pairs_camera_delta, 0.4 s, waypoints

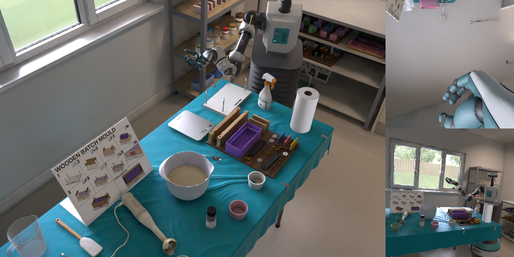R -25 -338 1770, -72 -33 -61, 4 86 -51, 22, tips 15 28 124, 23 65 126, 6 65 125, -10 40 66, -21 39 60. Base. Camera 1434, 0 -74 -67

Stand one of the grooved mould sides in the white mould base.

position x=-9 y=+19 z=+7 rotation rx=+0.1 ry=+4.1 rz=-6.1 grip=+1 thumb thumb_x=+0 thumb_y=+0 thumb_z=+0 index index_x=+0 index_y=+0 index_z=+0 middle middle_x=+0 middle_y=+0 middle_z=+0 ring ring_x=+0 ring_y=+0 ring_z=-1 little little_x=+0 little_y=+0 little_z=-1 | base forward=+0 left=+0 turn_left=+0.0
